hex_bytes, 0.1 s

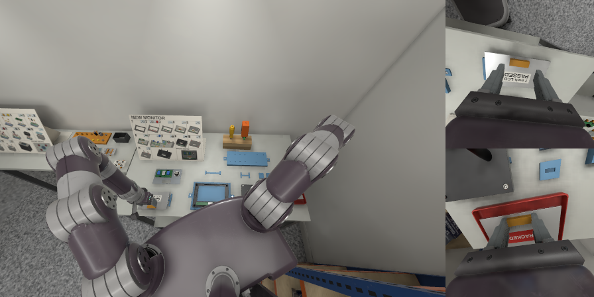R 360 874 332, -1 100 -1, -1 1 100, 47. L -390 860 220, 0 100 0, -100 0 3, 62. Base. Camera 928, 0 84 55, 100 0 0

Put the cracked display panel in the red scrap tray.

7FC7FD8618008008009A6800800800800800800571800800800
